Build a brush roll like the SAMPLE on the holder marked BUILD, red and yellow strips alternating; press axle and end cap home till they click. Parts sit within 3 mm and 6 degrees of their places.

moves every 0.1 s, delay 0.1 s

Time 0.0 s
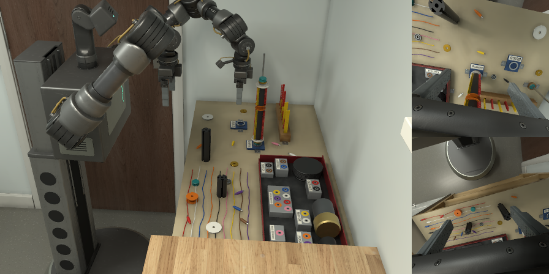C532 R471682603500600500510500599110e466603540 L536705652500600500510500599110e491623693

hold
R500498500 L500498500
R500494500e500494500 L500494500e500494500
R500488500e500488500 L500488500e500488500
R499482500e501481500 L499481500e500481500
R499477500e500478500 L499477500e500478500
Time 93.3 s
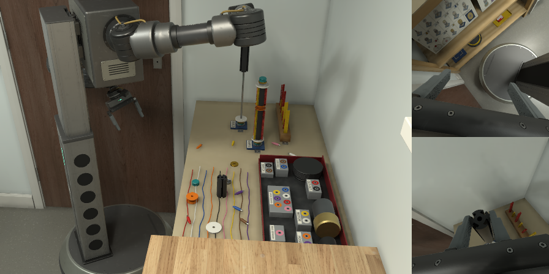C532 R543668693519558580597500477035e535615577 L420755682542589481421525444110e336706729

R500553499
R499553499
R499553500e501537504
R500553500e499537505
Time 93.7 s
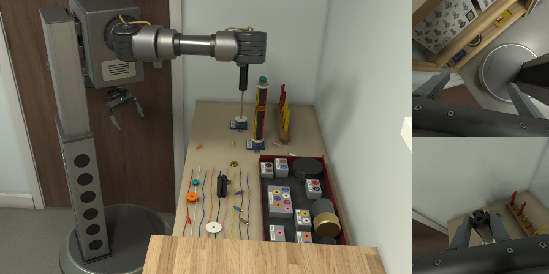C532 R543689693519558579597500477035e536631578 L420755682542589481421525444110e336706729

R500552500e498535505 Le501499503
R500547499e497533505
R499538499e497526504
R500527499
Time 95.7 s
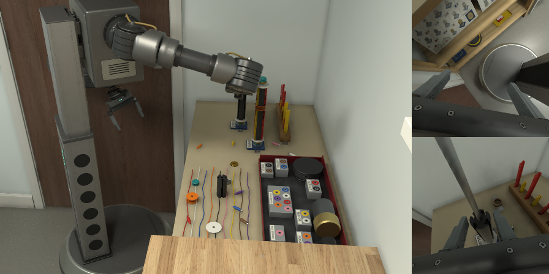C532 R542719692519557580597500477048e534649580 L420755682542589481421525444110e337705730

R495481469498505502500
R495486465495511503500
R497492462492518505500e500479482
R498497459490523506500
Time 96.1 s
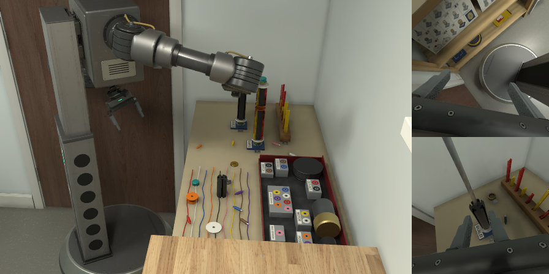C532 R540713678528563573593502463020e533643570 L420755682542589481421525444110e337705730

R499499458489525507500
R498500456489526507500
R498500456489526507500
R498499459489525506500e508464533
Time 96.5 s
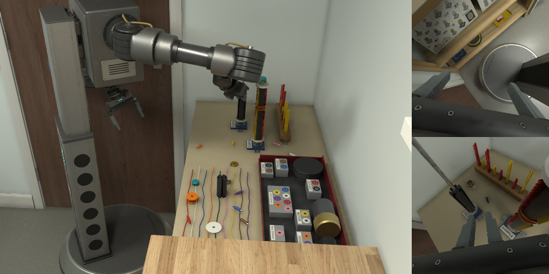C532 R540713663541573554578503437020e534636569 L420755682542589481421525444110e337705730

R500499473492517504500
R501499489
hold
hold
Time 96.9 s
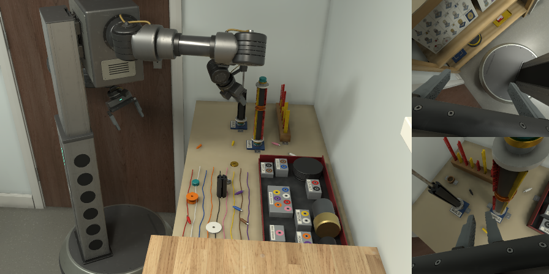C532 R539712654546579539564500423020e536627577 L420755682542589481421525444110e337705730

hold
hold
hold
hold
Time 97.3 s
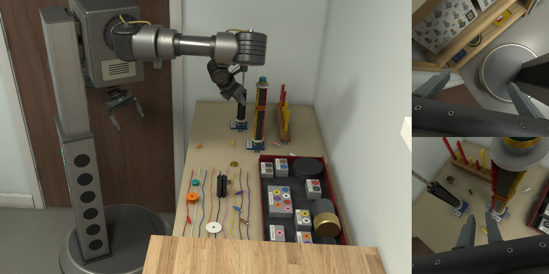C532 R539712654546580539564500423020e536626577 L420755682542589481421525444110e337705730

R500501500
hold
hold
hold
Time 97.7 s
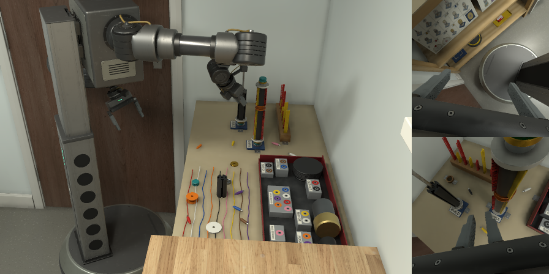C532 R540713654546580539564500423020e536627578 L420755682542589481421525444110e337705730

B499500501
B492500510
B479500527
R497498501 B466499545
R494496501500500499500 B456498558
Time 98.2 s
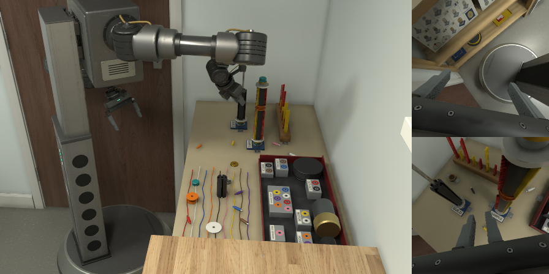C532 R535714658544580541568501426020e533627584 L414755681542589483424525440110e324705722

B451497563
B452497561
B460498550
R504502499 L502500500 B471499535
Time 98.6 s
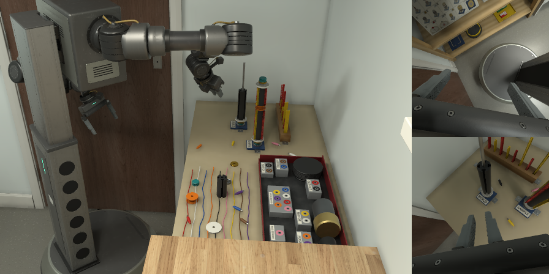C532 R510712673537579549580500440020e525626600 L388755672545589491436525427110e294705697

B485499518
B501500507
R503502501 L503500502 B518500507
B532500514
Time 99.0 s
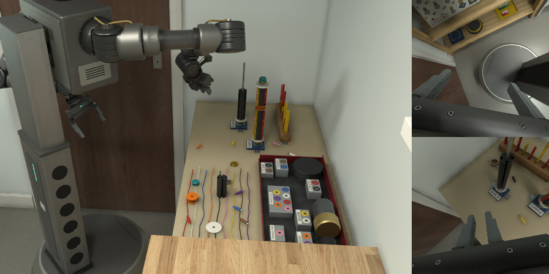C532 R504712676534579551583500444020e523626603 L382755669546589494440526424110e289705692

B544501521
B554501527
R501501503 B559501528
B559501528
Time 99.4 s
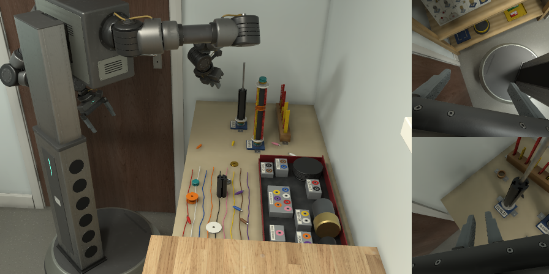C532 R517713698531579553586500450020e542627630 L395755684546589497445525421110e302705702

B556501528
L499500499 B549501524
B538501518
B525500512
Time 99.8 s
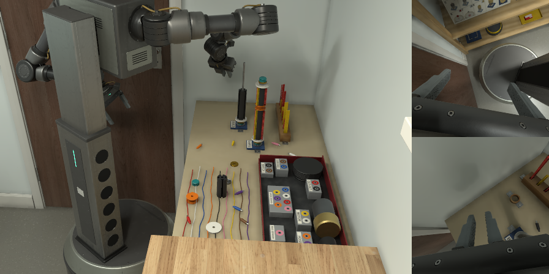C532 R529713726526580554590500456020e558627657 L408755702545589500451525416110e313705711

B511500504
hold
hold
R499499498
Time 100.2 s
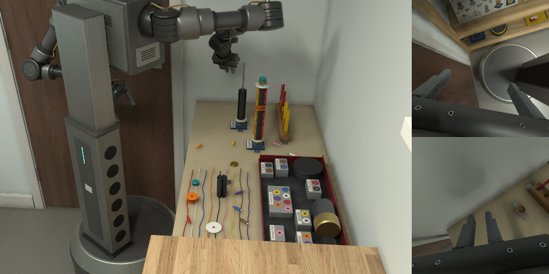C532 R530713731525580555591500458020e559627660 L410755705546589501452525416110e314705712

hold
hold
hold
hold
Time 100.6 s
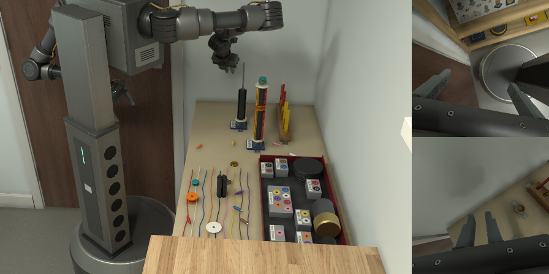C532 R530713730526580555591500458020e559627660 L410755705546589501452525416110e314705712

hold
hold
hold
R517492487496511503500
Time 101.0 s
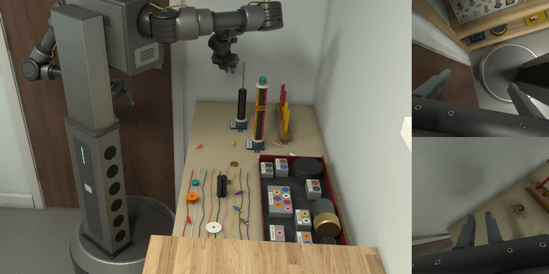C532 R530713730526579555591500458020e559627660 L410755705546589501452525416110e314705712

R534483474491521506500
R546481469489528507500
R550488471489529508500e500473488
R553499480490529510500e501485488
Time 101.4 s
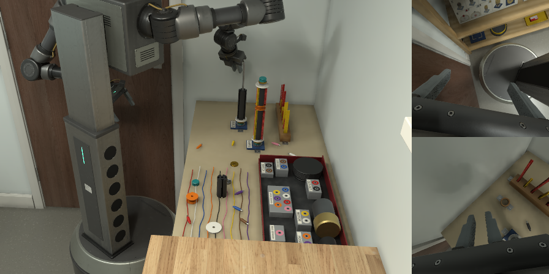C532 R543707721532587538576501435020e560615656 L410755705546589501452525416110e314705713

R555507489491529511500
R554514497492529511500
R553516504493528511500
R549517511495528512500
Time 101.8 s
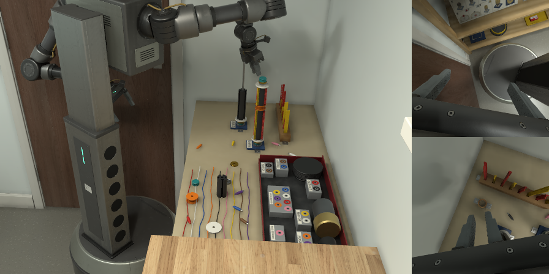C532 R565711717529595515544500410020e559616657 L410755705546589501452525416110e314705713

R546516516497527512500
R540515518498525511500e488516539
R535514519498523510500e483518546
R528515518499519508500e481521545
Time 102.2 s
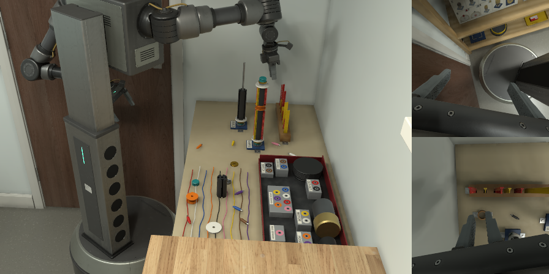C532 R580716722517599503514500401020e557622667 L410755705546589501452525416110e314705713

R518520512500511505500
R510521506500505502500
R505513502
R502504500
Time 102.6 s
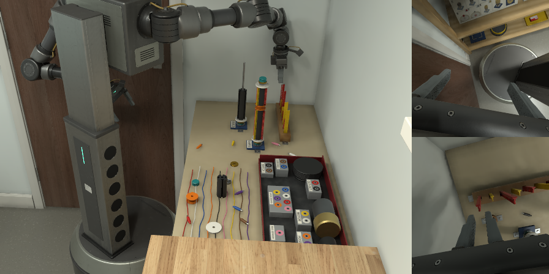C532 R589725728508600499495499400020e550631682 L410755705546589501452525416110e314705713

hold
hold
R499509500
R499517500
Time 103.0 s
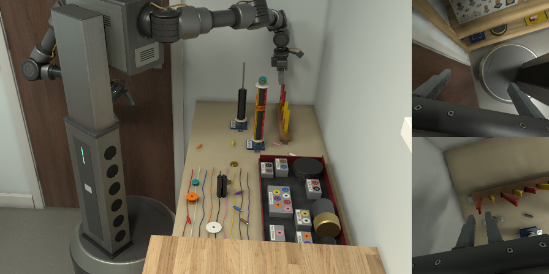C532 R589725727508600499495499400020e550631682 L410755705546589501452525416110e314705713

R499517499
R500509500
R500504500
hold
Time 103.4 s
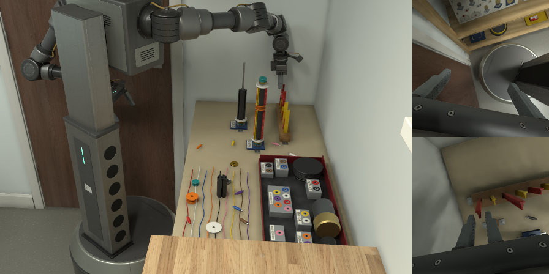C532 R589730727508600499495499400020e549636683 L410755705546589501452525416110e314705713

R500500500
R500500500500500499480
hold
hold
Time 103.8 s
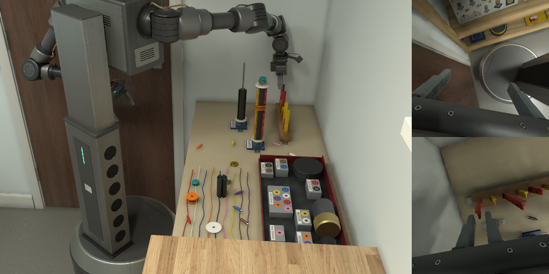C532 R589731727509600499495499400019e549636682 L410755705546589501452525416110e314705713

hold
hold
hold
R500498500
R500490500
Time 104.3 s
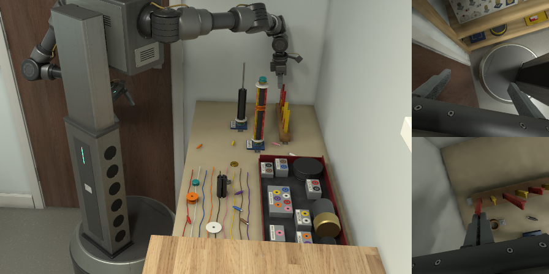C532 R589731727509600499495499400003e549635682 L410755705546589501452525416110e314705713

R500480500
R500474499
R499475499
R499484500
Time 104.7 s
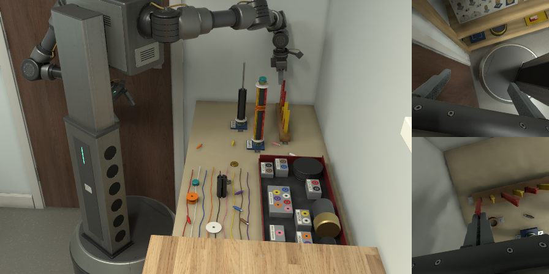C532 R589724727509600499495500400003e551631681 L410755705546589501452525416110e314705713

hold
hold
hold
hold
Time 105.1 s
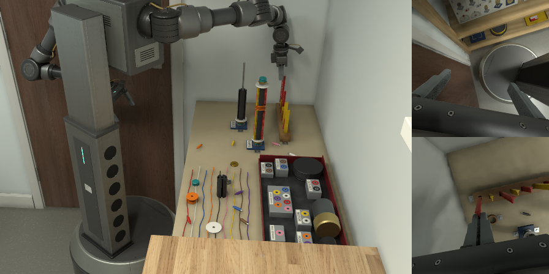C532 R588720727509600499495499400003e551628680 L410755705546589501452525416110e314705713

R500499500
hold
R501499499
R501499499
hold
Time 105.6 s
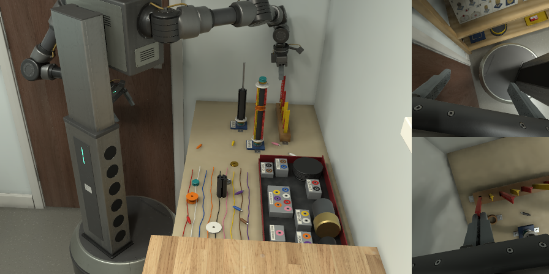C532 R589720727509600499495499400003e551628680 L410755705546589501452525416110e314705713

hold
hold
R483487491500507500500
R467474481500514500500
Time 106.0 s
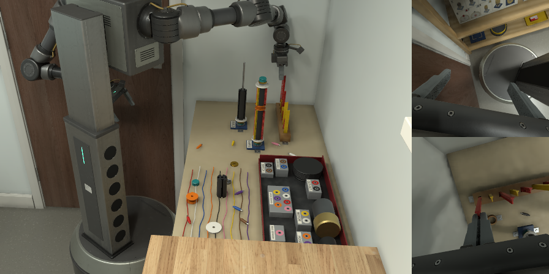C532 R588720727509600499494499400003e551628680 L410755705546589501452525416110e314705713

R458465474501518500500e518471455
R457465472501519501500e511468464
R457466474500519501500e505464472
R457468475499519501500e501465478
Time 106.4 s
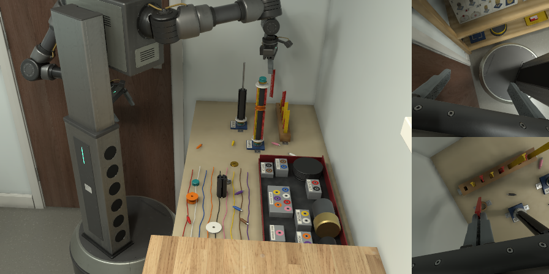C532 R571705716509600498467501405003e558614662 L410755704546589501452525416110e314705712

R456467475499519501500e499465478
R456467474499519501500e496463481
R456466473500519501500e494463482
R456467472499519501500e494469483
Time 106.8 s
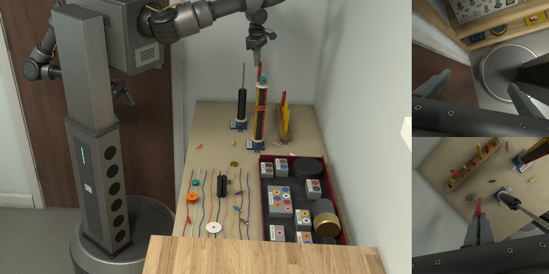C532 R554692706508600496445501417003e557600654 L410755705546589501452525416110e314705713

R458469474499519501500e492470484
R461473477499518501500e490471488
R473486484499512501500e493481494
R486500491499506501500
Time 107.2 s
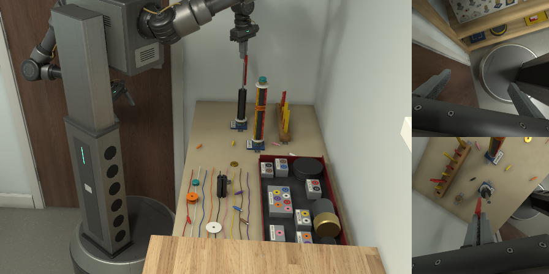C532 R539682697507600494427501431003e554589649 L410755705546589501452525416110e314705712

R495508497
R499508499
R499505500
R498502499
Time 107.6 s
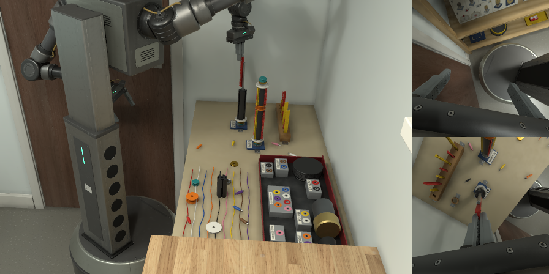C532 R538685697506600493426500432003e554590649 L410755705546589501452525416110e314705712

hold
hold
hold
hold
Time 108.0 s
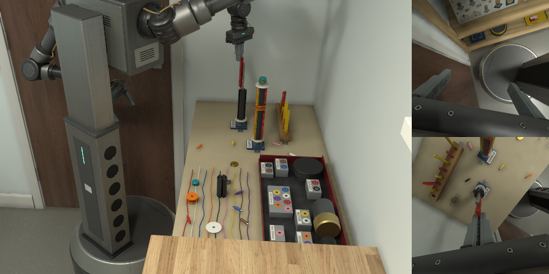C532 R537685696506600493426500432003e554591649 L410755705546589501452525416110e314705712

hold
R500502501500503500500
R500504502500506500500
R500507502
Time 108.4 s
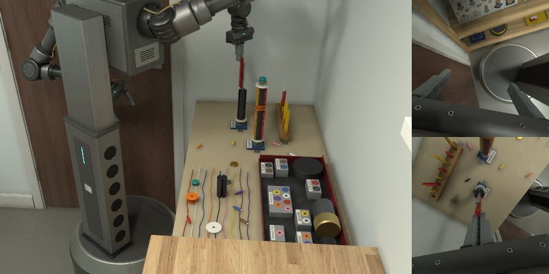C532 R537685697506600493425500434003e554591650 L410755705546589501452525416110e314705712

R501508501
hold
hold
hold
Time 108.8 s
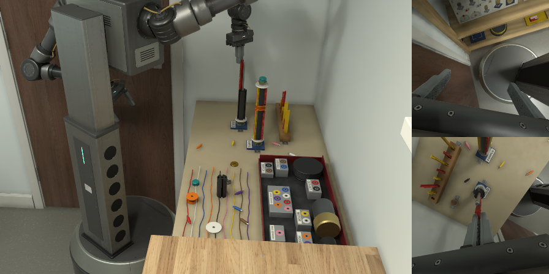C532 R538688697505600493423500436003e555593651 L410755705546589501452525416110e314705712

R499520500500499500500
R499540500500498500500
R500553499500497500500e507533516
R500552499501497500500
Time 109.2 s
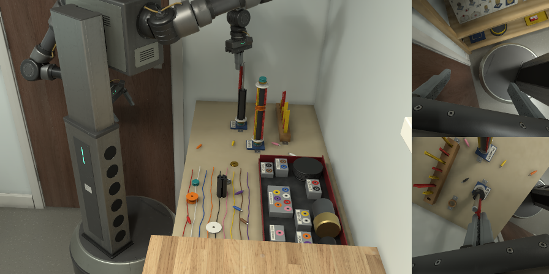C532 R537700697505600493424499435003e557601655 L410755705546589501452525416110e314705712

R500551499501497500500e507540510
R499548499500497500500e507545507
R499537499500499499500
R500523500
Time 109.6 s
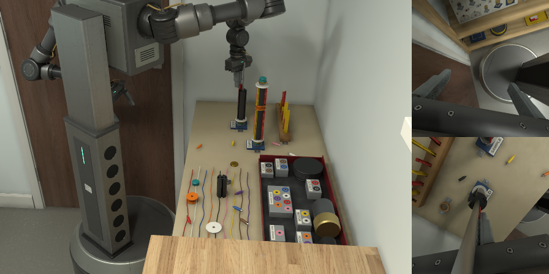C532 R537719696506600493427499432003e559617658 L410755705546589501452525416110e314706712

R500509501501501500500
hold
hold
hold
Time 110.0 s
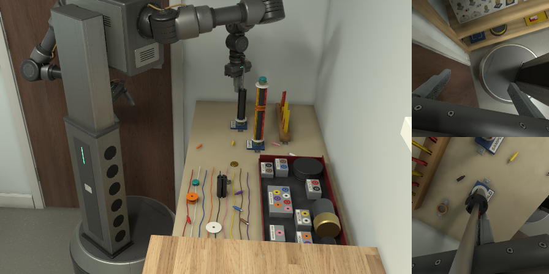C532 R537721697506600494426500433003e559618658 L410755705546589501452525416110e314706712

R500501500500500500511
hold
hold
hold
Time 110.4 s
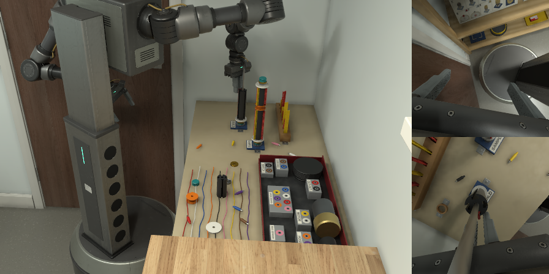C532 R537722697506600493426500433014e559619659 L410755705546589501452525416110e314706712

R500497500
R500484500
R500470502500500500506
R503462506500498500500
